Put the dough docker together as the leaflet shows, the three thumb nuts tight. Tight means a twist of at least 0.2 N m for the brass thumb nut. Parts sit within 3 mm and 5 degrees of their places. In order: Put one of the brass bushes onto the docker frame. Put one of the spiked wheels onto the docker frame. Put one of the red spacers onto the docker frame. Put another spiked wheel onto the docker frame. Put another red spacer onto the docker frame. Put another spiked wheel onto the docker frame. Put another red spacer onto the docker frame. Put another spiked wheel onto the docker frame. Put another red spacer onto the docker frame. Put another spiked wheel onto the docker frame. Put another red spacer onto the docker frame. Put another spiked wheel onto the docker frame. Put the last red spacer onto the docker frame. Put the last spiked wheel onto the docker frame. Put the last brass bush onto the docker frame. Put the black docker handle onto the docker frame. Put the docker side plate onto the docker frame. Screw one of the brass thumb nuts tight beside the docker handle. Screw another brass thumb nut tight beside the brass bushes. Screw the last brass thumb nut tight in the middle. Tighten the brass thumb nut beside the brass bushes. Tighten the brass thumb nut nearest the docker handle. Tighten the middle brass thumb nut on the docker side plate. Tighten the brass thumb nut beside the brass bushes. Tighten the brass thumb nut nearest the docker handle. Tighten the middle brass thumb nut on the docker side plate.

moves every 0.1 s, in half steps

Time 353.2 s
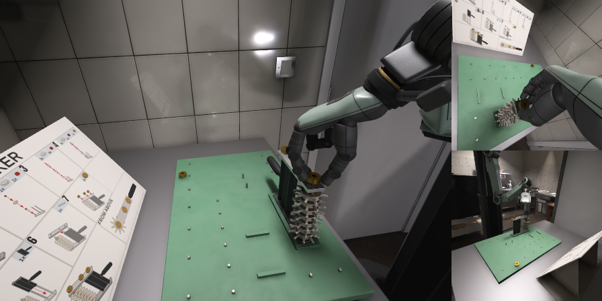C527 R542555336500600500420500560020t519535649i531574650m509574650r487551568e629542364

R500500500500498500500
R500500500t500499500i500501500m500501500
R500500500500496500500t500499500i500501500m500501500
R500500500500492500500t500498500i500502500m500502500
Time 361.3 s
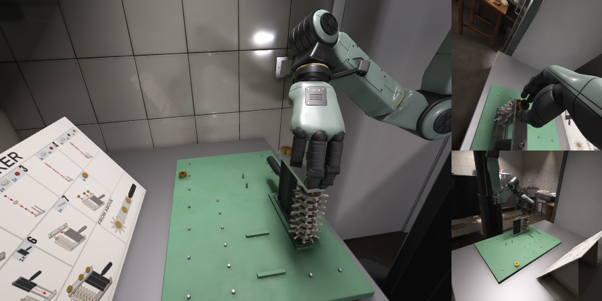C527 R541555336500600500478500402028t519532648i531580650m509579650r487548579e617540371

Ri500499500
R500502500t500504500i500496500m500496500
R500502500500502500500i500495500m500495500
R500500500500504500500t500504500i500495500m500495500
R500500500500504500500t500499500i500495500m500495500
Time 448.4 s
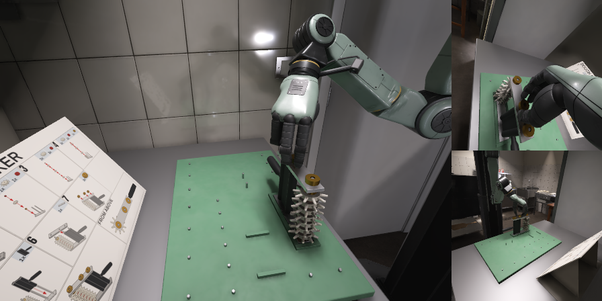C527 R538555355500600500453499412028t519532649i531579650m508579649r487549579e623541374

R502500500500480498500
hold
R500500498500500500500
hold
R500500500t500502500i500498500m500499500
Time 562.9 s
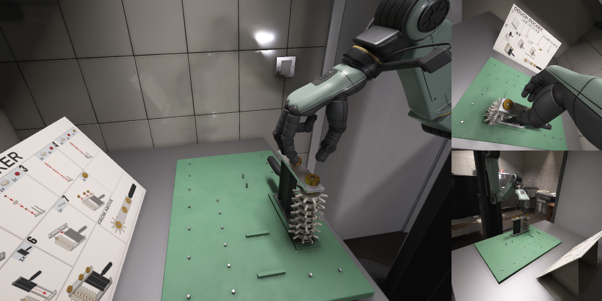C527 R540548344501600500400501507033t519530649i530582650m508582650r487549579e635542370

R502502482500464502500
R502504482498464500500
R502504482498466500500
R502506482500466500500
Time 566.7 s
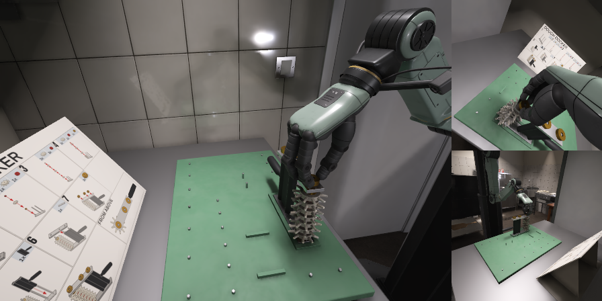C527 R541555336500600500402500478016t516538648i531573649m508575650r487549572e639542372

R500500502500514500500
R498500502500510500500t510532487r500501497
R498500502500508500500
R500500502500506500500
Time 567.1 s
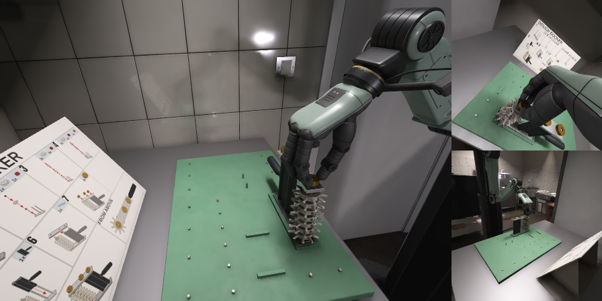C527 R541555336500600500401500486016t516539648i531573649m509575650r487550568e639542372

R500500502500506500500t511532487m498481491r500501499
R500500502500508500500
R500500502500512500500
R498500502500516500500
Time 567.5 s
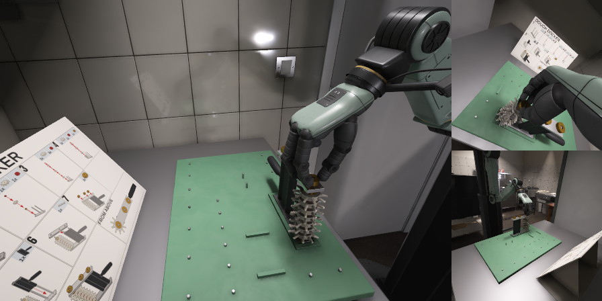C527 R541555335500600499400500491014t521540648i530572649m508575650r487551567e639542372

R498502504500512500500
R500504506500506500500t503528489i498489496
R500510504502504498500t499524490i499492497m499483493
R500510504502504498500t500525490i499491497
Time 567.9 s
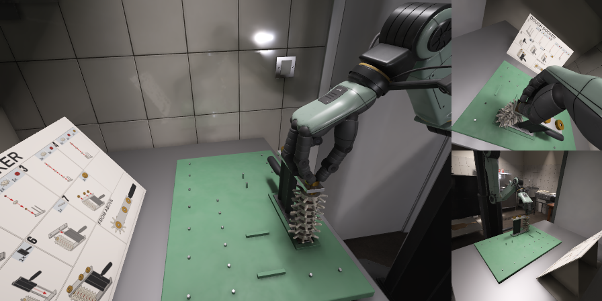C527 R541554335500600499400500497005t524546646i530567647m508573649r487551567e638542371

R502510504502504498500
R502510504502504500500
hold
R500512504
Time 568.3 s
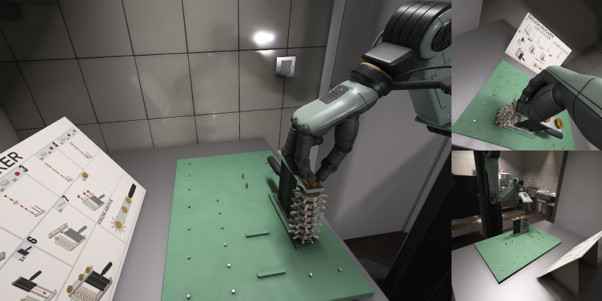C527 R541554335499600499400499500004t524547646i530566648m508573650r487551567e638542371

hold
hold
R498500500500500500500
hold
hold
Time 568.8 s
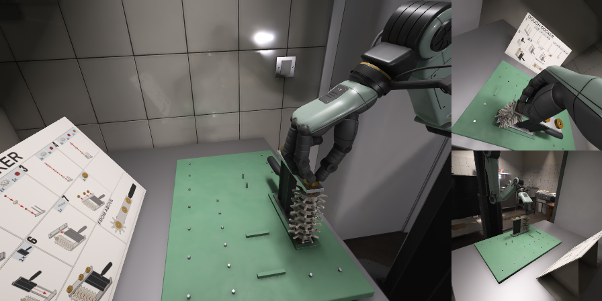C527 R541554335499600499400499500004t524547647i530566648m508573650r487551567e638542371

R500502502
R500500500
hold
hold
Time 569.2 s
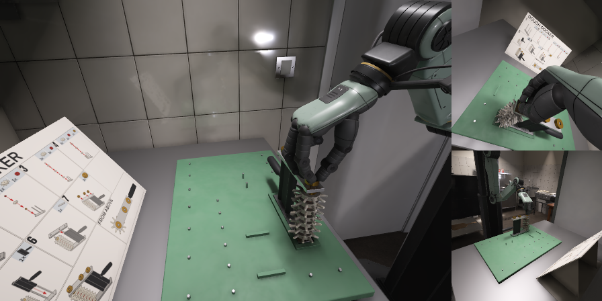C527 R541554335499600499400499500004t524547647i530566648m507573650r487551567e638542371

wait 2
Rt500522490i498494497m500485493r500500501
Rt498508496i499502499m500493496r500498505
Rt496492501i500510502m500503499r500497508
Rt496486502i501513503m500507500r500499507
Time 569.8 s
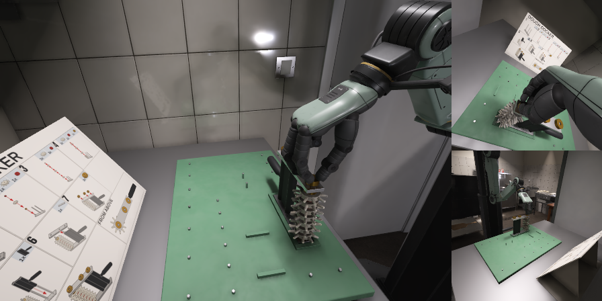C527 R541554335499600499400499500009t522544646i530572649m508574649r487549574e638542371

Rt496485503m501508501r500499507
Rt497487502m501505501r500499505
Rt499497500m500501500
Rt500501500r500500501
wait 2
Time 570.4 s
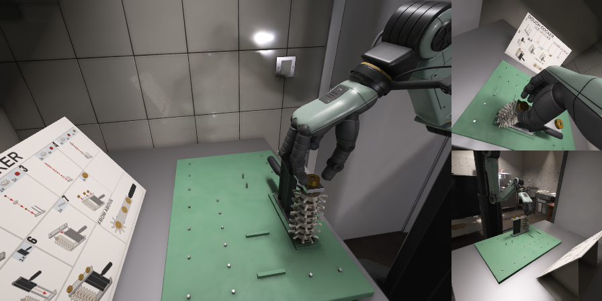C527 R541554335499600499400499500029t519532649i531579650m508580650r487548579e638542371

R502508504500500498500t501500500i500501500m500501500
R502516506
R500516506502500498500
R500512504
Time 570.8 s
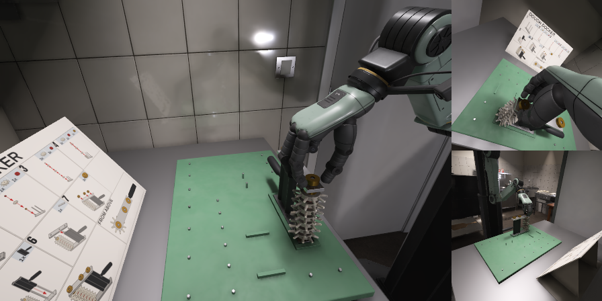C527 R541556336500600500400500500029t520532649i531580650m508581650r487548579e639542372

R500508502
hold
R502504500
R502504500500500498500
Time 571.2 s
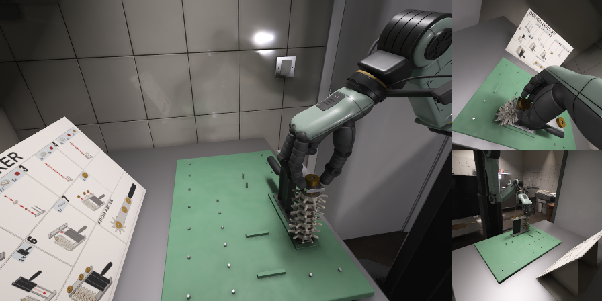C527 R541557336500600500400500500029t520532649i531580650m508581649r487548579e639542372

hold
hold
R500500500m500500501
R502498500
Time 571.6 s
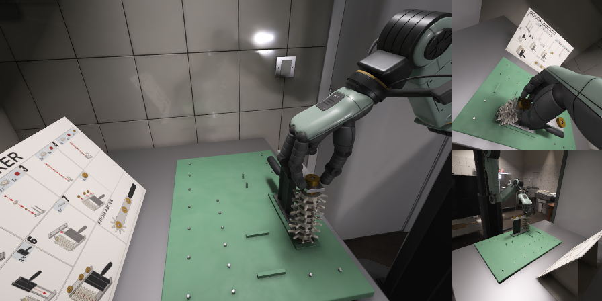C527 R541557336501600500400501499030t520532649i531580650m508581650r487548579e639542372

R502496500500500500500
R500494498
Rm500499500
R498496498
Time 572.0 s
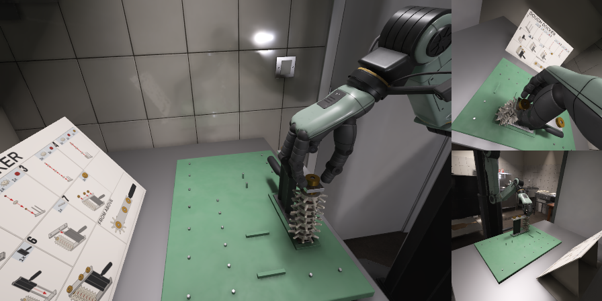C527 R541556336501600500400501499030t520532649i531580650m508581650r487548579e638542371

hold
hold
hold
R500500498500500502500t500504500i500495500m500496500
Rt500506500i500494500m500494500
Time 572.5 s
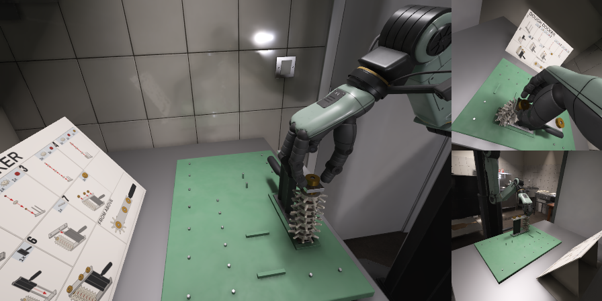C527 R541556336500600500400500499028t520533649i531579650m508580650r487548579e638542371

R500500500498502502500i500494500m500494500
Rt500505500i500493500m500494500
R500500500500502500500t500500499i500494499m500499499
Rt500502499i500498499m500497498
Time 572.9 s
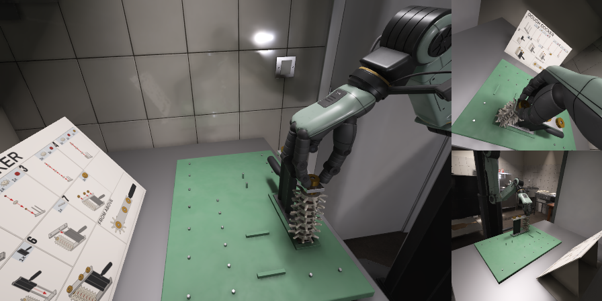C527 R541556336499600500400499501019t520536649i531572651m508575651r487548579e639542372

R500502500500506500500t501515496i499494498m500492497r500500499
R500500500500510500500t502527492i498490496m499487495r500500496
R500500500500512500500t503530489i498487495m499485494
R500500500500516500500t503529489i498487495m499485493r500500496
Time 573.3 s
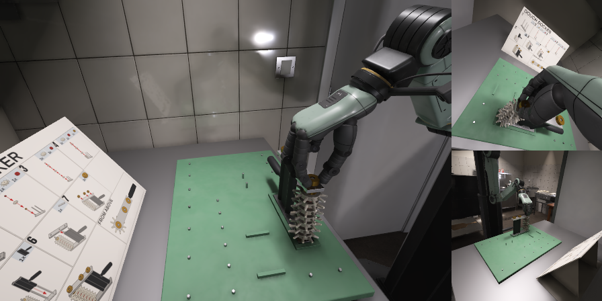C527 R541556336500600500400500506016t519538649i531571650m508574650r487548577e638542371

R500498500500518500500t504530489i497486495r500500497
R498498500500518500500m499484493r500500497
R498498500500518500500t505530489r500501497
R500498500500518500500t506532487i497485494r500501497
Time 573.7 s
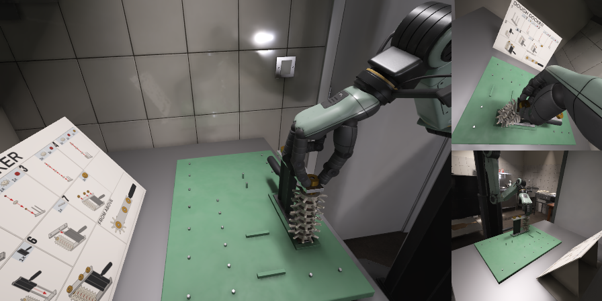C527 R541556335499600500402499521014t517539648i531571650m507574650r487549572e636542370

R500500502500518500500t508532487m500483492r500501497
R500500502500518500500r500501497
R500498502500518500500
R500498502500518500500
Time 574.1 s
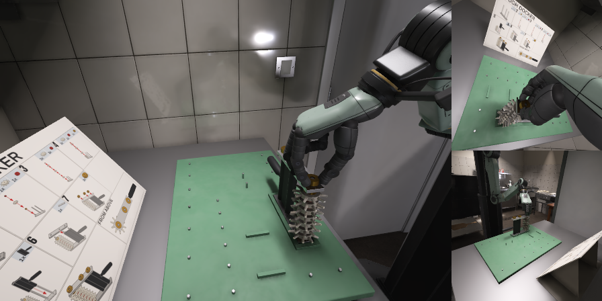C527 R541556336499600500406499533013t516539648i532570649m507574650r487550569e635542369

R498498502500518500500t510532487r500502499
R500500502500518500500
R500500502500520498500t513532488
R500498502500520498500
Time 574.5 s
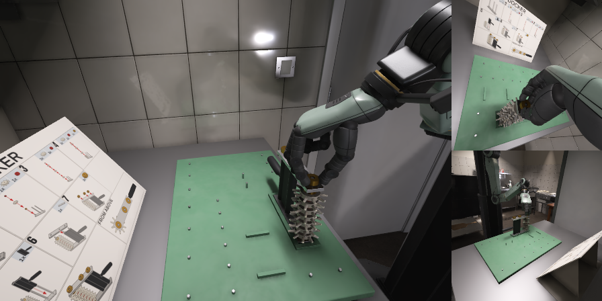C527 R541556335499600500411499545013t514539648i532569649m508575650r487552568e632542367

R500500502500516500500
R500500502500510500500t515532487i496486495
R500500502500506500500
hold
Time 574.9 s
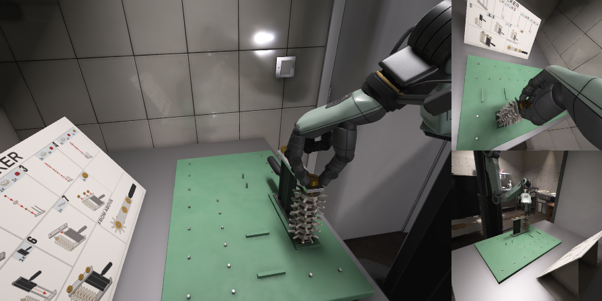C527 R541556335499600500414499552013t514539648i532569649m508575650r487552568e631542366

Rt516533487i496486494
hold
Rt513525491i497489496m500486494
Rt504509498i499496499m500495498
Rt499500500i500501500m499500500
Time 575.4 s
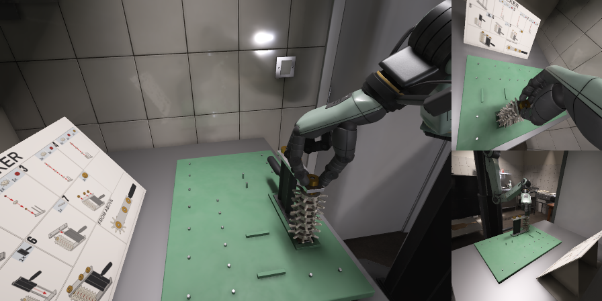C527 R541556335499600500414499552014t514539648i532569650m508575650r487552568e631542366

Rt500499500m500501500
Ri500501500m500501500
Rt501500500i500501500
Rt501498500i500503500m500503500
Rt503495500i500508500m500506500r500499503
